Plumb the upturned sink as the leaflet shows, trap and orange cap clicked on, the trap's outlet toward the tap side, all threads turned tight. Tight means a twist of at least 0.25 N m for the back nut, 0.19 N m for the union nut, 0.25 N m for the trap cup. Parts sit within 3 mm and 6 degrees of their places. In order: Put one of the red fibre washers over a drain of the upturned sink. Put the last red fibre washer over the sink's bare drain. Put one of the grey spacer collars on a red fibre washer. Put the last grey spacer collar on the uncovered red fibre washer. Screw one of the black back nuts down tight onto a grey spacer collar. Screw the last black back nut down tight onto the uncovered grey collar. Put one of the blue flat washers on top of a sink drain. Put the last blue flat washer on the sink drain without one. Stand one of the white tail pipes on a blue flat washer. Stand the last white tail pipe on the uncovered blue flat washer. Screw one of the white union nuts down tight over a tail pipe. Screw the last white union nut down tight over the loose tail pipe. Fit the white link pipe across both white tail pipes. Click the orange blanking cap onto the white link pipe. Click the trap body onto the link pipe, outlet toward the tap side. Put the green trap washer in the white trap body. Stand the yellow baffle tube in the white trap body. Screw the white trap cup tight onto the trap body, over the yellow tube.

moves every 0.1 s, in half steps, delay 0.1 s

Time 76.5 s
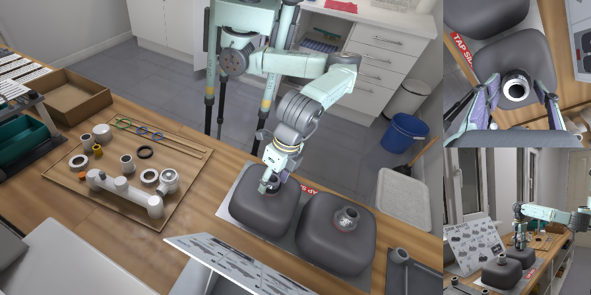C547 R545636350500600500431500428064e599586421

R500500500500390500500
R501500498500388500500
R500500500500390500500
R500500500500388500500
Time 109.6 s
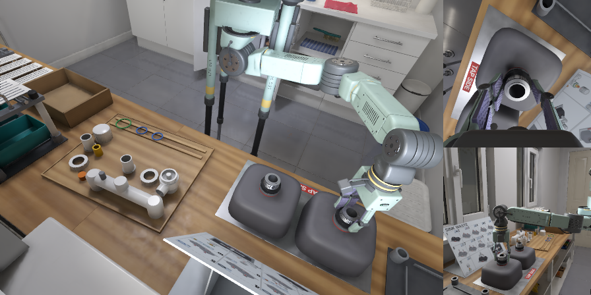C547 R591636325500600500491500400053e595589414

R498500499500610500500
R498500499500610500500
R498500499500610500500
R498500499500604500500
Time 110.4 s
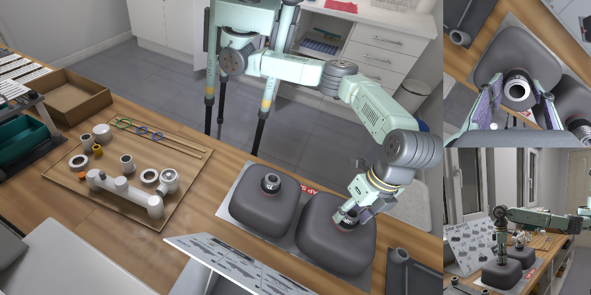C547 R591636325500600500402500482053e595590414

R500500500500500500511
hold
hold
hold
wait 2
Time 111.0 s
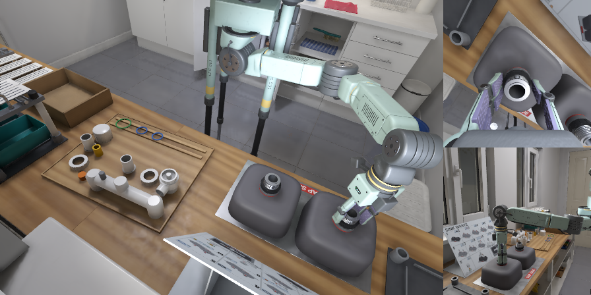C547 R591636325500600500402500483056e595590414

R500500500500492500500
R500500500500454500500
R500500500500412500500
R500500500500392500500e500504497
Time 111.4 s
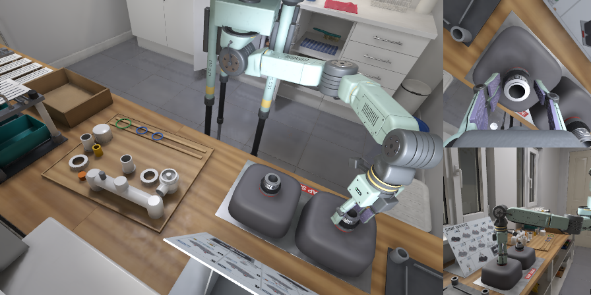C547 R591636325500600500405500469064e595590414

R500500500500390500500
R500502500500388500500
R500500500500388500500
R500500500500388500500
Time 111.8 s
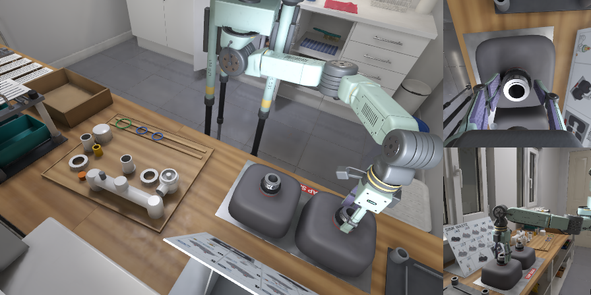C547 R591636325500600500466500406064e595590414

R500500500500392500500
R500500500500388500500
R500500500499386502500
R500500500499388502500
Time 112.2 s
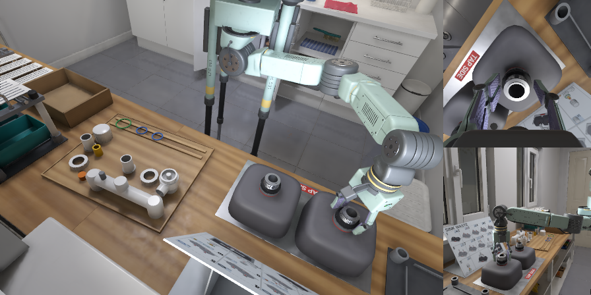C547 R591636325500600500545500411064e595589414

R500500500500390500500
R500498500500388500500
R500498500500390500500
R500500500500390500500
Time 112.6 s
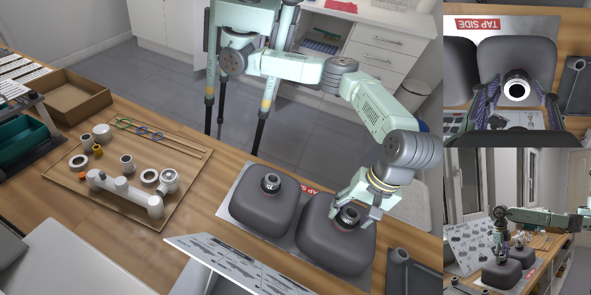C547 R591636325500600500593500463064e595588415

R500500500500388500500
R499500502500388500500
R500500500500388500500
R500500500500388500500
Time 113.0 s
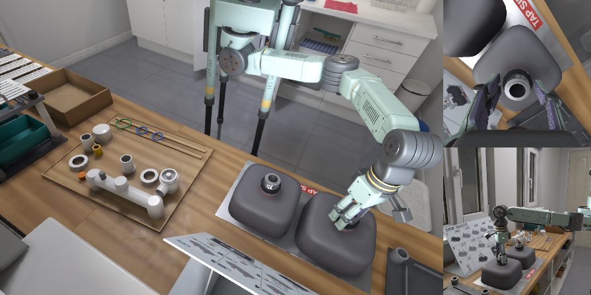C547 R591636325500600500586500552064e594586415

R500500500500390500500
R500500500500388500500
R500500500499390502500e502500501
R500500500499388502500
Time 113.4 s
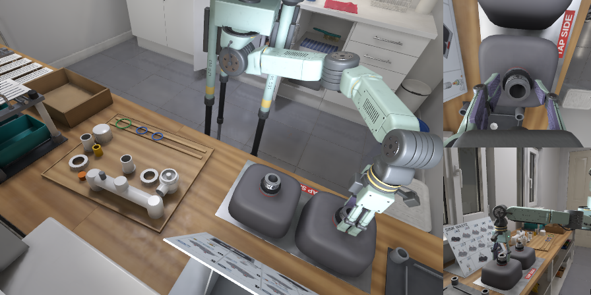C547 R591636325500600500531500595064e594584415

R502500501500394500480
R500500500500434500500
hold
R500500500
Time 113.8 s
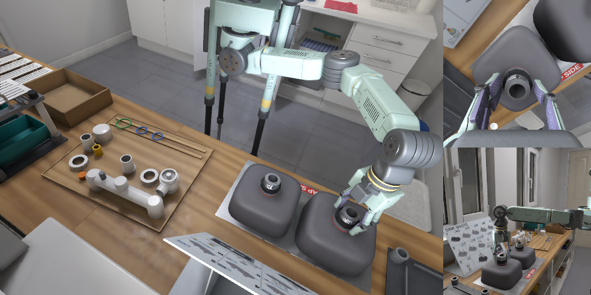C547 R591636325500600500463500593058e594584415

R501500498500500500500
hold
hold
hold
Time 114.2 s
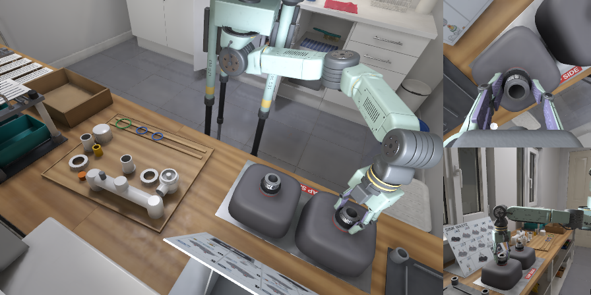C547 R591636325500600500462500592054e594584415

R501500498500508500500
R501500498500546500500
R501500498500588500500
R501500498500610500500
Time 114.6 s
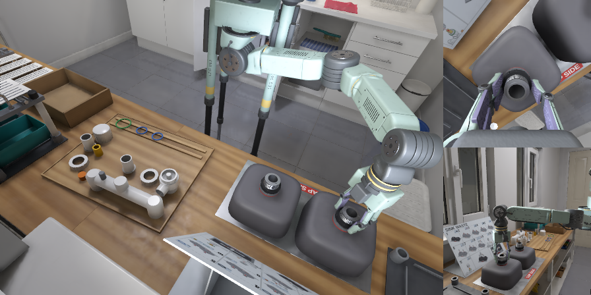C547 R591636325500600500473500596053e594584415

R501500498500610500500
R501500498500614500500
R500500497500614500500
R500500497500612500500
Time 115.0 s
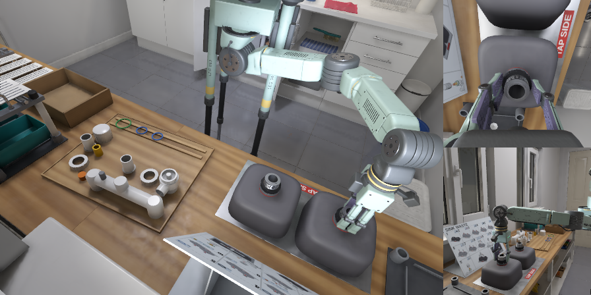C547 R591636325500600500551500586053e595586415

R500500497500612500500
R500500497500614500500
R500500497498616499500
R500500497498614499500
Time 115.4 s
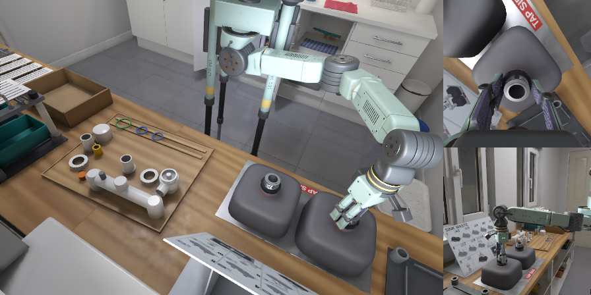C547 R591636325500600500597500523053e595587415

R500500497500612500500
R498500499500614500500
R498500499500614500500
R498500499500612500500
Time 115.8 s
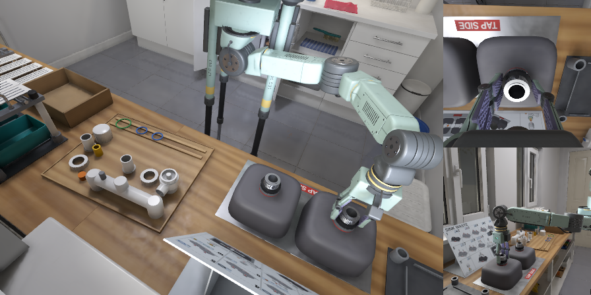C547 R591636325500600500577500436053e595588414

R498500499500614500500
R498500499500610500500
R498500499500610500500
R498500499500612500500
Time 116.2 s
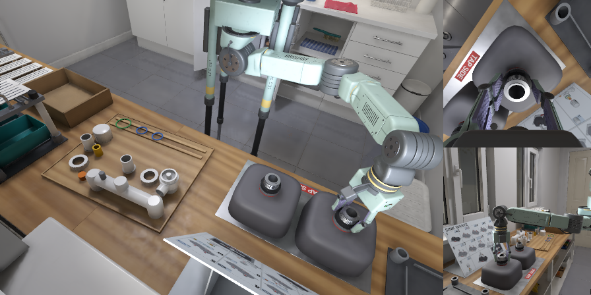C547 R591636325500600500505500400053e595589414

R497500500499610502500
R497500500499610502500
R499500502500604500500
R500500500500566500500
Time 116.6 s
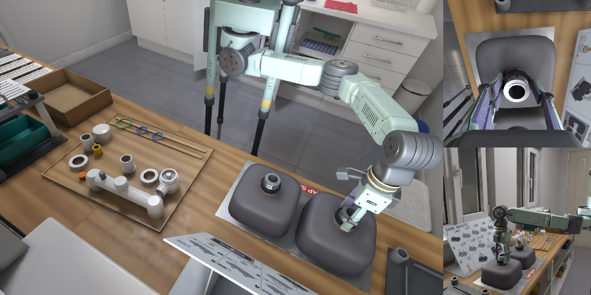C547 R591636325500600500439500421053e595590414

R500500500500528500500
hold
hold
R503500497497504500513
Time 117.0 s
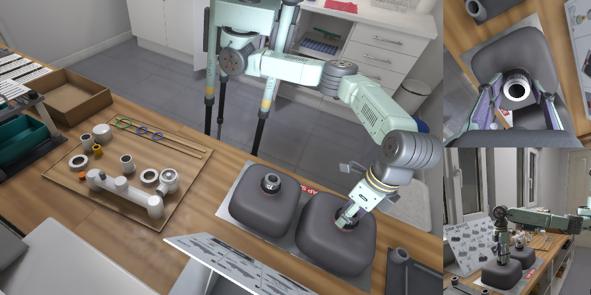C547 R591636326500600501419500441053e595590414

hold
hold
hold
R500500500
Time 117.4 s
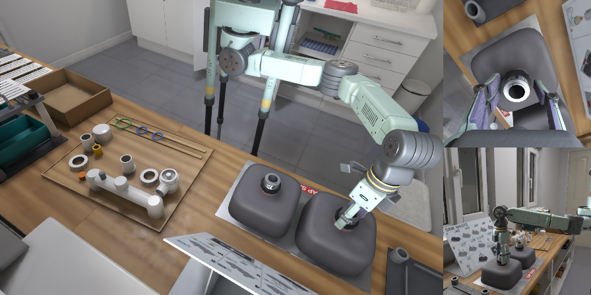C547 R591636325500600499418499442067e595590414

hold
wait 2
R500488500
R500472500
R499452502
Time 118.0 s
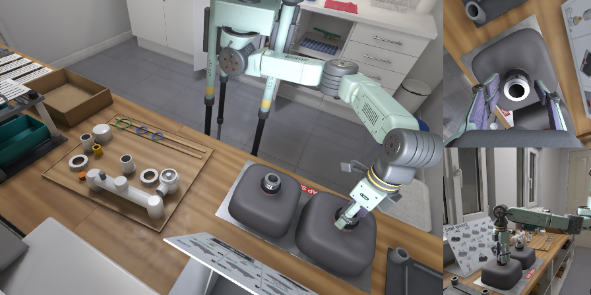C547 R591635325500600499418499442066e595590414

R495440503
R476432516
R454430529500500500488
R427442549
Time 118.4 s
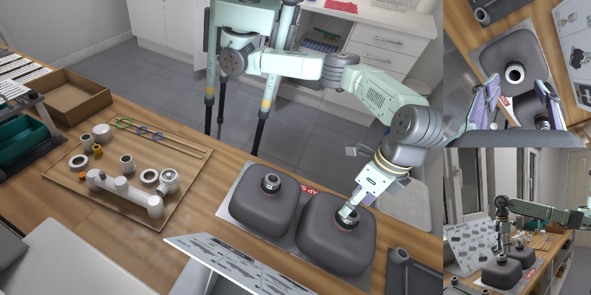C547 R588622327500600499418499442066e594584415

R404462560
R395482568e517480535
R390496572
R390510572
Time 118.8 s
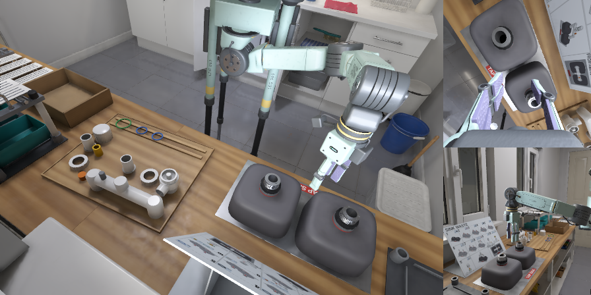C547 R568615340501600499418500442054e597578422

R391520570503500503500
R391526570
R392530568
R389532569
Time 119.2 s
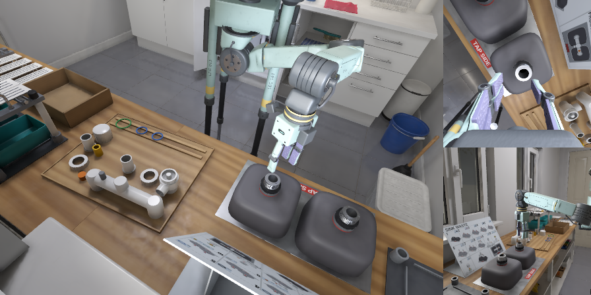C547 R542619357501600499418500442054e598577425

R388534570
R391532567e479490475
R392532566
R389532569
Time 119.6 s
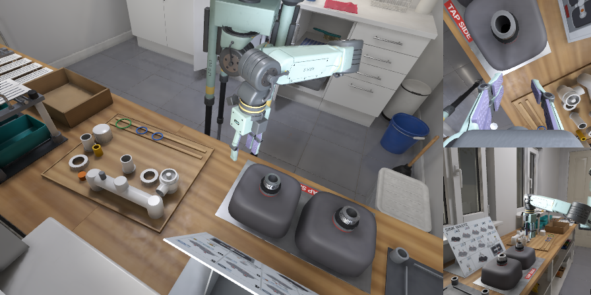C547 R522625369501600499418500442054e596576421

R392532568
R391532570
R389530569e438502431
R391528567e427516422
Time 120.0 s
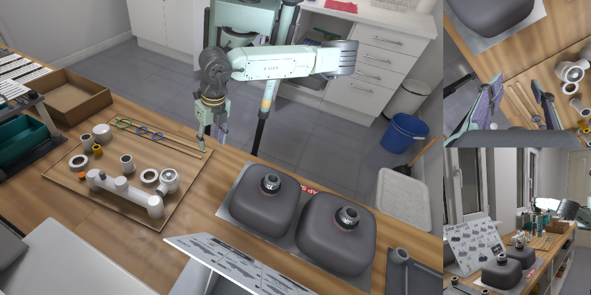C547 R496633386501600499418500442054e583573407

R391530567e414508425
R393528567
R391528570e388508431
R391526567e379524432
